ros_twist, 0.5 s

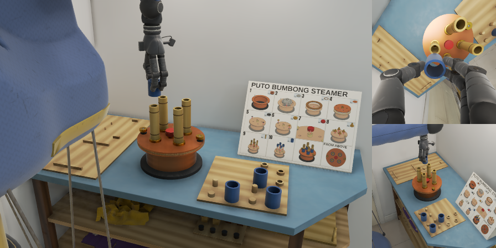R 693 31 302, 0 0 -100, -64 -77 1, 37, tips 0 -30 176, 15 29 178, -15 29 178. Base. Camera -397 -613 696, 83 39 -40, 43 -90 0

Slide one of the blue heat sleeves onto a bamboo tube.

twist: {linear: {x: 0.034, y: -0.025, z: -0.012}, angular: {x: -0.04, y: -0.01, z: 0.00}}
gripper: {position: 0.022}
thumb: {thumb_x: 0.000, thumb_y: 0.000, thumb_z: 0.000}
index: {index_x: 0.000, index_y: 0.000, index_z: 0.000}
middle: {middle_x: 0.000, middle_y: 0.000, middle_z: 0.000}
cmd_vel: {linear: {x: 0.000, y: 0.000}, angular: {z: 0.000}}
